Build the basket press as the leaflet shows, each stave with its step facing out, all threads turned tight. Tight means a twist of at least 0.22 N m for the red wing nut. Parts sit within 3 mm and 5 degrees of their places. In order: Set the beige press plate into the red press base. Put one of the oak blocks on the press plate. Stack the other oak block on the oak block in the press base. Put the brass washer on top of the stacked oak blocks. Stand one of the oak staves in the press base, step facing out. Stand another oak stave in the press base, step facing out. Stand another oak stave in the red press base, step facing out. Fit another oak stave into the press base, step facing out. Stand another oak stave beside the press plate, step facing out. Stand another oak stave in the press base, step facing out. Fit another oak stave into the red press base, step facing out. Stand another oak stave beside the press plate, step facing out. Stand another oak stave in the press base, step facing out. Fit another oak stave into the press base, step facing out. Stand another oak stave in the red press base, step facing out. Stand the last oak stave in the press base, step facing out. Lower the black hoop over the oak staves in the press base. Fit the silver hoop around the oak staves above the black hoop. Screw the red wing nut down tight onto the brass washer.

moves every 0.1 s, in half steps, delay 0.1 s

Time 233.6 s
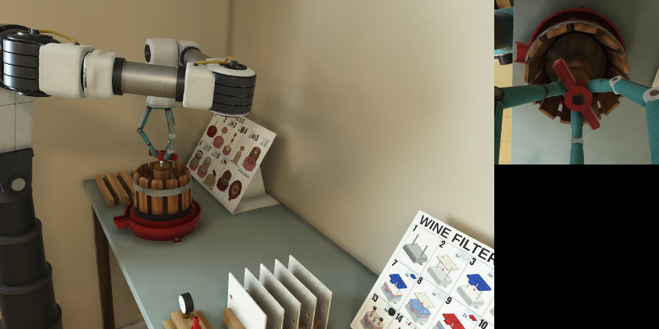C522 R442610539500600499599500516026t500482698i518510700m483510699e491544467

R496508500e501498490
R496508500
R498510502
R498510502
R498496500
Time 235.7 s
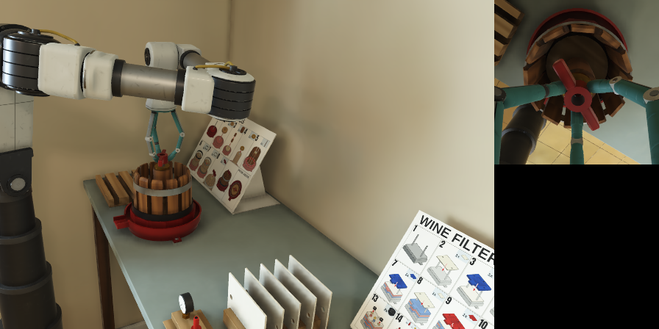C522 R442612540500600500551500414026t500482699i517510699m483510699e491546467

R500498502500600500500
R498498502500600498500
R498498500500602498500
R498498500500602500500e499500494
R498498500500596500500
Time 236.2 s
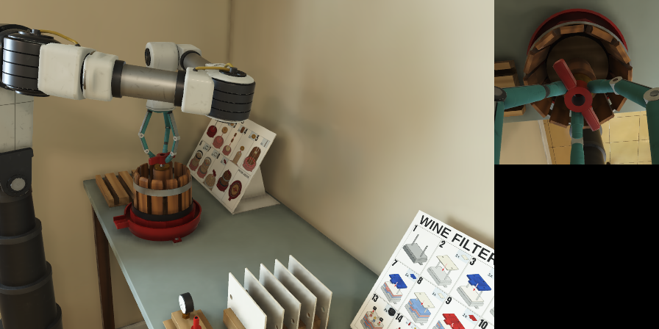C522 R442613540500600500482500402026t500482699i517511699m483511699e491547467

R498498500500570500500
hold
hold
hold
hold
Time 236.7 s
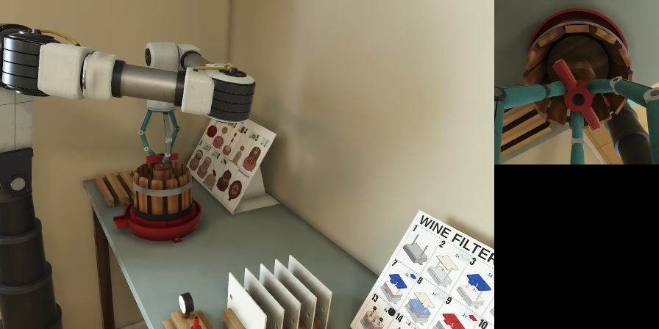C522 R443613540500600500447500415026t500483699i517511699m483511699e491547466

hold
Rt501501499i482494494m514498496
Rt501482505i502504503m495507504
Rt500460507i530519506m464522507
Rt500441504i549528505m454526505
R496500500t500446497i556529498m451525498
Rt500465494i538520493m465518493
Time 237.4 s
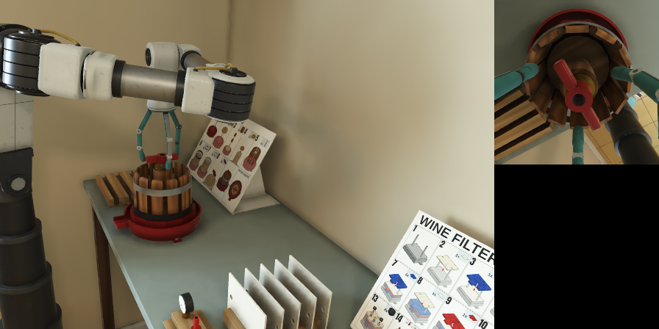C522 R443613540500600500447500415121t500430705i556534706m444534706e491547466

Rt500482495i519510494
Rt500493498
hold
R493498505m499500500
R488496517m499500500
R473496530
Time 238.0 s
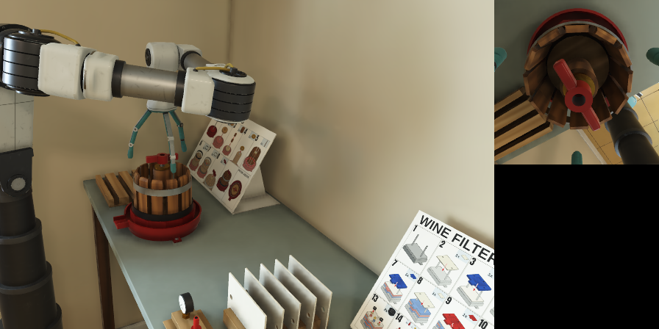C522 R443613540500600500447500415175t500403699i583548699m417548699e491547467

R456496540
R439498547
R427498547
R421498551
R418498557
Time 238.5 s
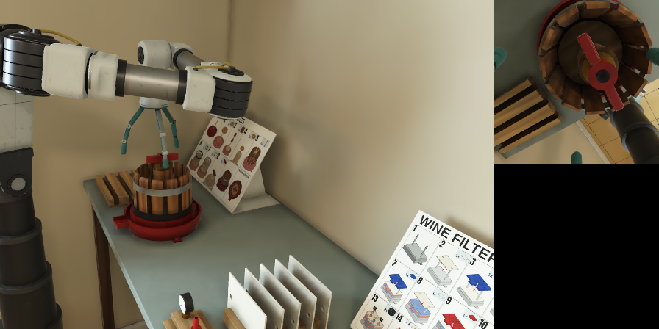C522 R434613548500600500447500415175t500403699i583548699m416548699e489548479

R433498568
R456498582
R492498586
R529498579i497498501
R559500556i497497502
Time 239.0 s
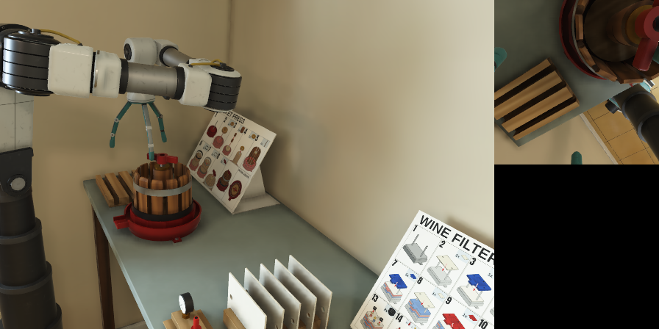C522 R423613562500600500447500415175t500403699i586550698m416548699e483549498

R580500526i497496502
R582500488
R571498452i500497500
R543498428i502498499
R508498414i504500499e526494420
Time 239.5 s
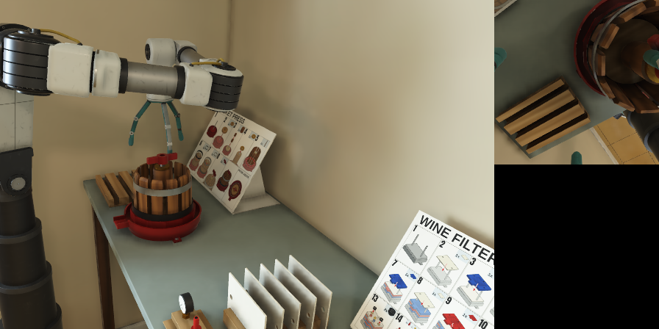C522 R437613566500600500447500415175t500403699i580547701m416548699e485548492

R470500419
R438500438i505503498
R416500470i503504498
R409500505i503505498
R422500543
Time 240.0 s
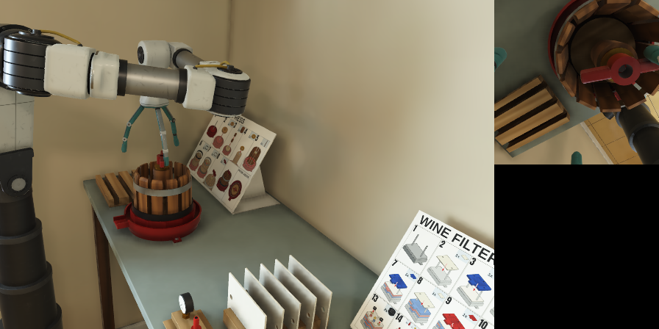C522 R433613552500600501447501415175t500403699i585545700m416548699e488548484

R445500571i499504500
R480498582i497502501
R518498582i495500502
R550498563i494498502
R575500535i494496502
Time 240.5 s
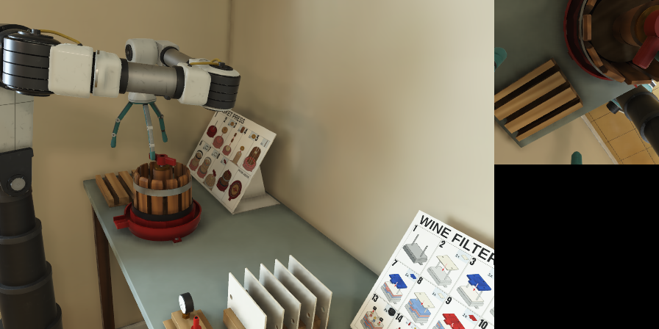C522 R424613564500600499447500415175t500403699i587553698m416548699e482549499

R583500498i496495502
R578500461i500495501
R553500433i502496500
R518498415i504498499
R480498418i505500499
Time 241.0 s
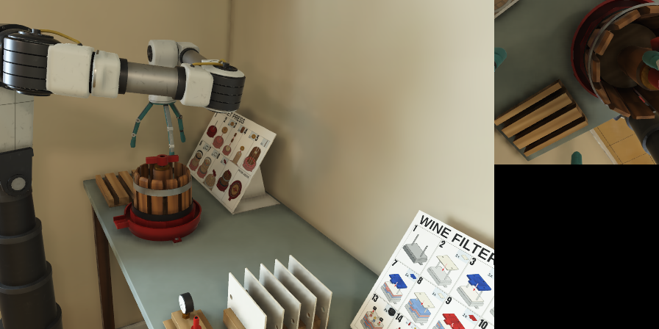C522 R439614564500600500447500415175t500403699i579546701m416548699e486548489

R444498432i505502498
R421500462i504503498
R410500496i503505498
R417500532i502505499e477502572
R436500562i500505500
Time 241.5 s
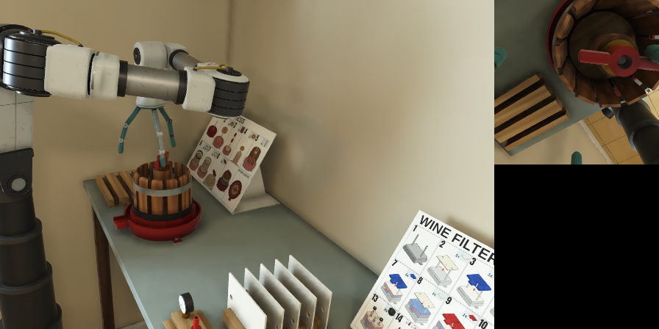C522 R430614552500600501447501415175t500403699i586545699m416548699e487550486

R470500582i497503501
R508500585
R544498570i494498502
R570498545i494496503
R582498508i495494502
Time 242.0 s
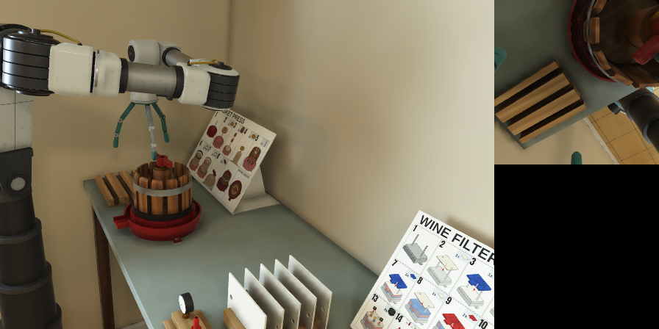C522 R425614566500600499447499415175t500403699i586553698m416548699e482549499

R581500471i498494502
R560500439i501495500
R528500418i503498499
R490498415i505500498
R453498425i506502498
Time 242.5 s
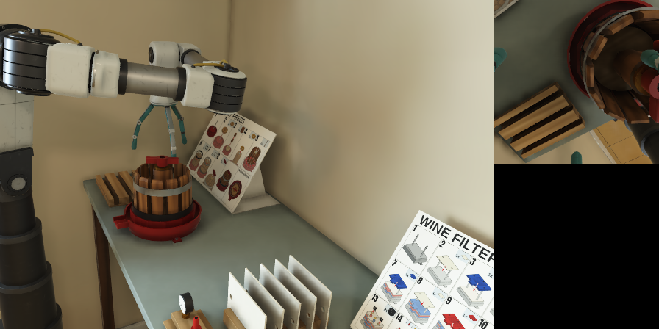C522 R440614562500600500447500415175t500403699i578544701m416548699e487548487

R426500451i505504498
R411500486i504505498
R414500522i503505499
R430500558i500505500
R460500579
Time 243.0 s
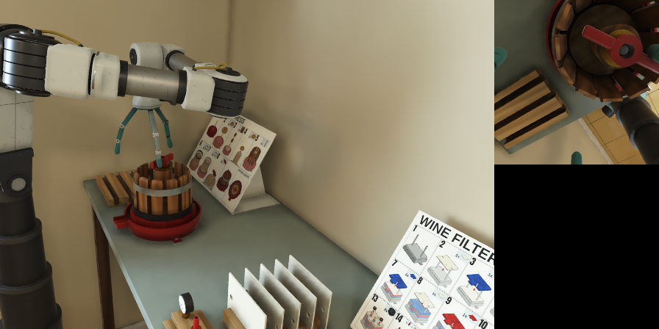C522 R428615553500600500447500415175t500403699i587547698m416548699e486550488

R498500586i495501501
R533500575i494499502
R565500552i494497502
R581498518i495495502
R584498482i497494502
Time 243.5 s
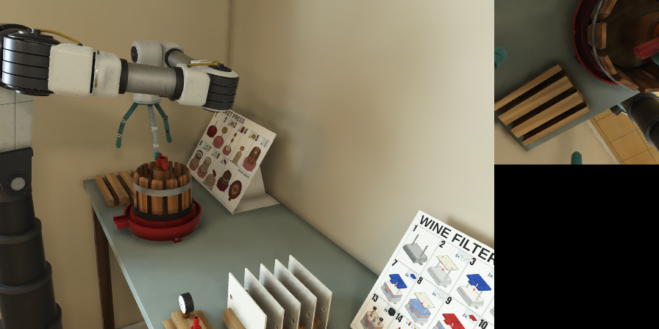C522 R427615568500600499447499415175t500403699i584553699m416548699e482550499

R568498456i500495501
R543500446i503497500
R520498454i504499499e517492449
R505498472i505501498
Ri505502498
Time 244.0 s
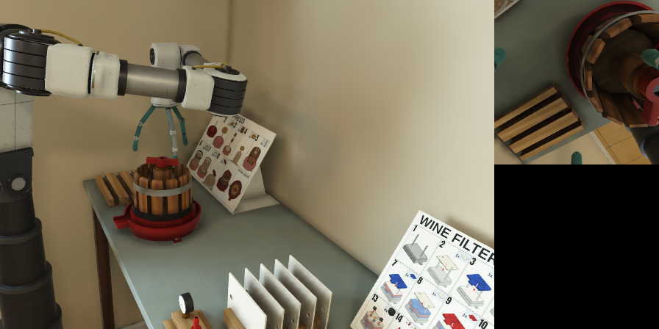C522 R441615562500600500447500415175t500403699i580545701m416548699e487549486

Ri505503498
R496498500i504503498
Ri503504498
hold
Ri502504499
